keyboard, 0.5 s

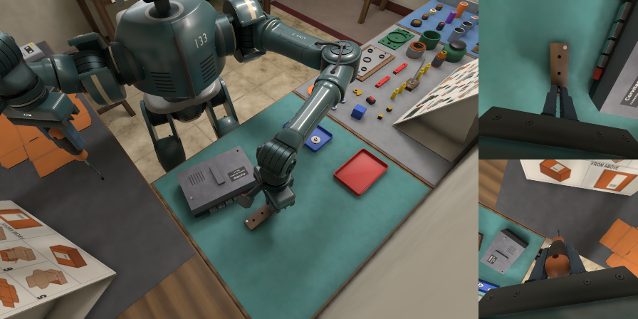R -381 425 345, 0 100 -1, -99 0 13, 32. L 51 641 295, 0 100 1, -45 -1 89, 8. Base. Camera 676, -4 83 56, 100 5 0

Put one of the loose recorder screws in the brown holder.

R> x31 L> a1 f8 x8
